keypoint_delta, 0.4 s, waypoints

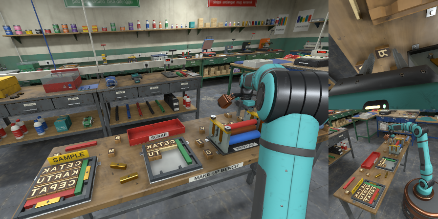R 461 461 816, 0 100 -1, 25 0 -97, 52. Camera 498, -2 43 90, 100 5 0

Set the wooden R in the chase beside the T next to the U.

R500506500500499500500499500
